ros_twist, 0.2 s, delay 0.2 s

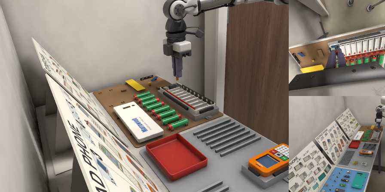R 565 -296 81, 1 0 -100, -42 91 0, 8. Base. Camera 670 556 405, 3 -90 -43, -99 2 -10

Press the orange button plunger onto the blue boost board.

twist: {linear: {x: -0.001, y: -0.002, z: -0.001}, angular: {x: 0.00, y: 0.00, z: 0.00}}
gripper: {position: 0.000}
cmd_vel: {linear: {x: 0.000, y: 0.000}, angular: {z: 0.00}}
